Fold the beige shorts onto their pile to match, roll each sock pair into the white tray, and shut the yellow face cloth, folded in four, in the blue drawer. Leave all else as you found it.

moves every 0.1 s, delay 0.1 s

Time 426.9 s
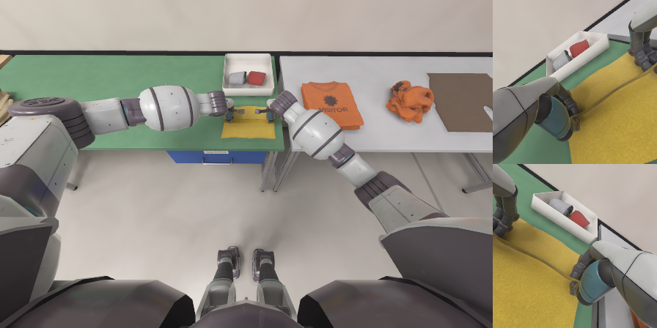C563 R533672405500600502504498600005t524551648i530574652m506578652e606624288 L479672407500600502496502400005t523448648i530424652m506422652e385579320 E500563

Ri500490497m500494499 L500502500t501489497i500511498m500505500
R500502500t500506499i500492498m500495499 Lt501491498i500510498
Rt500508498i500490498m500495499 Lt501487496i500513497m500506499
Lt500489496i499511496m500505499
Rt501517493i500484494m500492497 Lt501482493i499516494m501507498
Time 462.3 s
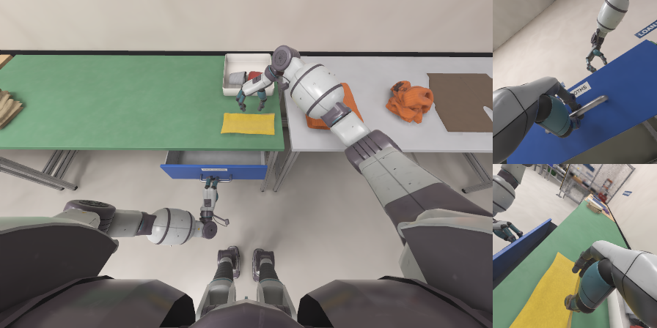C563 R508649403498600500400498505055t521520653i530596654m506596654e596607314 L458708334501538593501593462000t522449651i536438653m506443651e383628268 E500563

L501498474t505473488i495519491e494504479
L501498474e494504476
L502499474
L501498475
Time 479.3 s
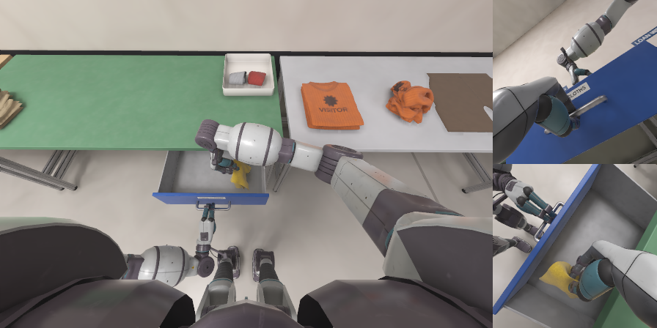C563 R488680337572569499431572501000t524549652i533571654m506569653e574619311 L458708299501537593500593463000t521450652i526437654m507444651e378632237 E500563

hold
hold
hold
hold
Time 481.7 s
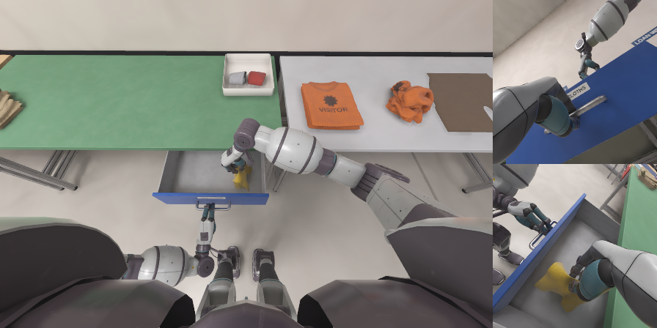C563 R493681337530595500405530501000t524550652i533571655m506570654e604621294 L458708299501537593500593463000t521450652i526437654m507444651e378632237 E500563

R509501500500500515500
R508501500500500513500
R507501499500500512500
R506501500500500511500
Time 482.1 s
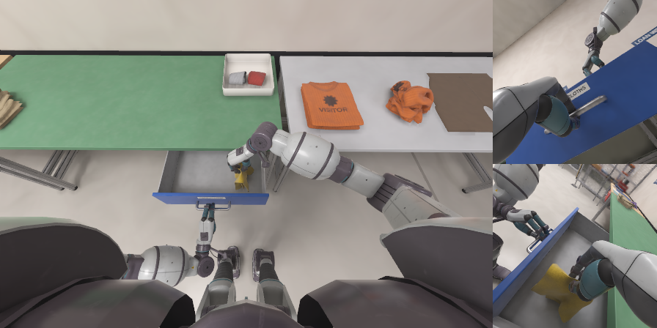C563 R496681337509600500400509501000t524551652i533572655m506570654e614621285 L458708299501537593500593463000t521450652i526437654m507444651e378632237 E500563

R505501499500500509500
hold
R501500499500500502500
R500500500
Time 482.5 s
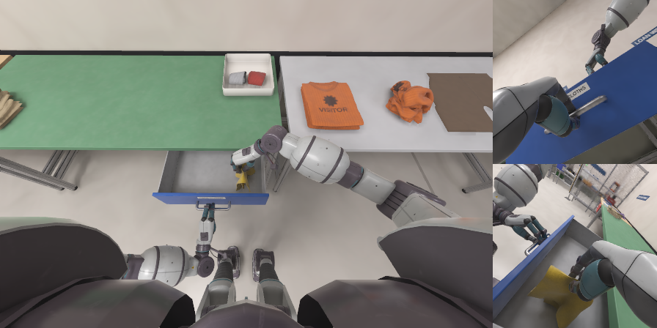C563 R497681337497600500400497501000t523551652i533572655m506570654e619621280 L458708299501537593500593463000t521450652i526437654m507444651e378632237 E500563

hold
hold
hold
hold
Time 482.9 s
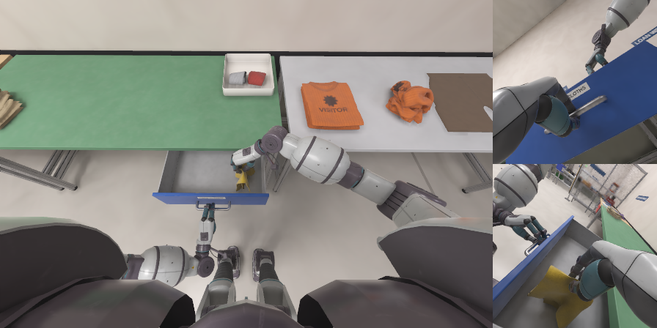C563 R497681337497600500400497501000t523551652i533572655m506570654e619621279 L458708299501537593500593463000t521450652i526437654m507444651e378632237 E500563

hold
hold
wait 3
R498502500
R496505500500500501500
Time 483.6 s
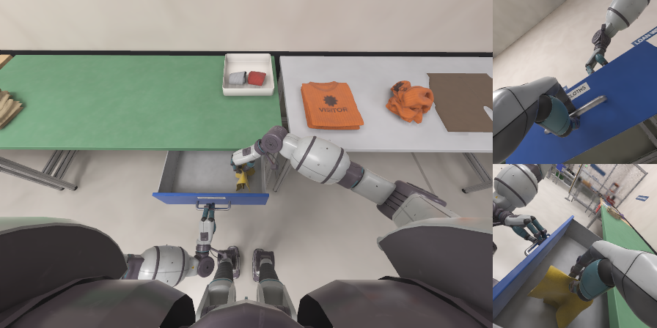C563 R497681337497600500400497501000t523551652i533572655m506570654e619621279 L458708299501537593500593463000t521450652i526437654m507444651e378632237 E500563

R494506499
R494506499
R492506500501499501500
R491507500
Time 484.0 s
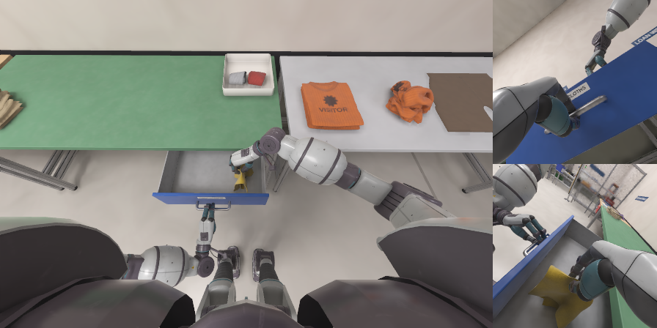C563 R495684337496600500400496502000t523551652i533572655m506570654e617623279 L458708299501537593500593463000t521450652i526437654m507444651e378632237 E500563

R489505500500500501500
R488504500
R486503500500500500500
R485503500501500499500
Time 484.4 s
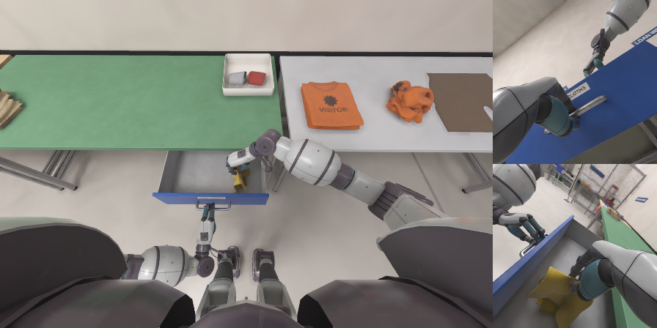C563 R491686337495600500400495501000t523551652i533572655m506570654e614625280 L458708299501537593500593463000t521450652i526437654m507444651e378632237 E500563

R485502500
R485502500500500499500
R487503500
R487503500500500498500
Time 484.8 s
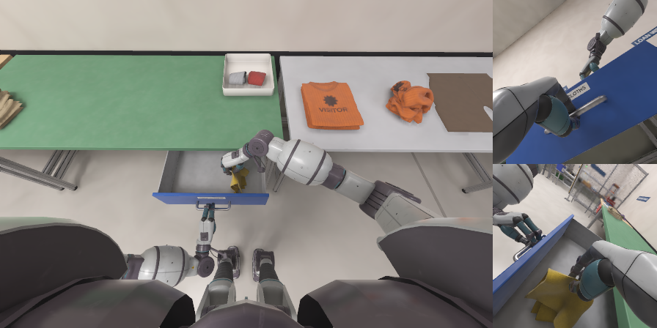C563 R485687337496600500400496501000t523551652i533572655m506570654e608627282 L458708299501537593500593463000t521450652i526437654m507444651e378632237 E500563

R488502499
R489501499500500498500
R490502499500500498500
R490502500501500498500
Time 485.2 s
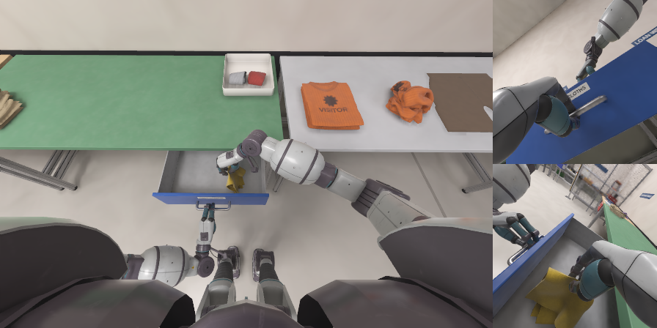C563 R480689337499600500400499501000t523551652i533572655m506570654e603628284 L458708299501537593500593463000t521450652i526437654m507444651e378632237 E500563

R492501500500500498500
R492500500500500498500
R494500500500500498500
R495501499
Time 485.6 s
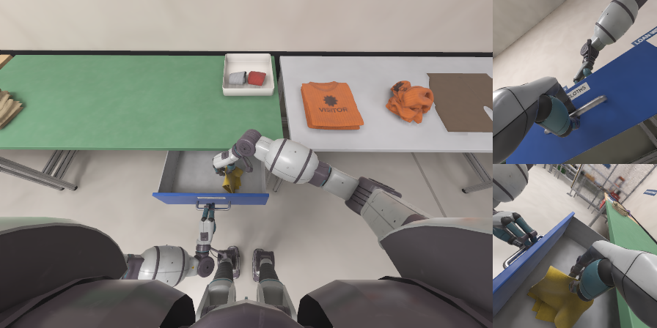C563 R476689337502600500400502501000t523551652i533572655m506570654e599629286 L458708299501537593500593463000t521450652i526437654m507444651e378632237 E500563

hold
R499500500
hold
hold
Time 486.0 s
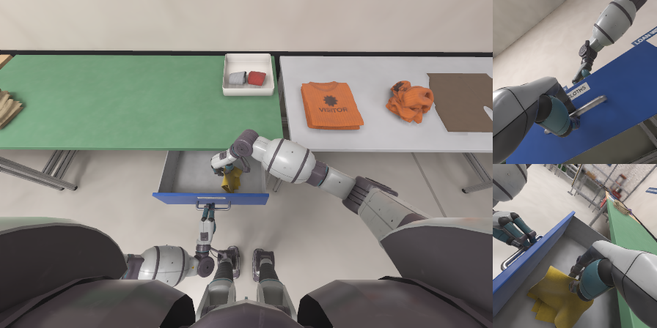C563 R475690337503600500400503501000t523551652i533572655m506570654e598630287 L458708299501537593500593463000t521450652i526437654m507444651e378632237 E500563

hold
hold
R502494499500499500500
R504489499500497500500
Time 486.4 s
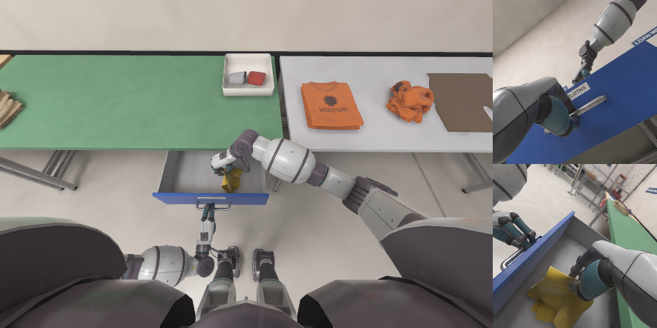C563 R475689337503600500400503501000t523551652i533572655m506570654e598629287 L458708299501537593500593463000t521450652i526437654m507444651e378632237 E500563

R506486500500496501500e508491507
R507486500500496501500
R507484500500496501500
R507483500500496501500
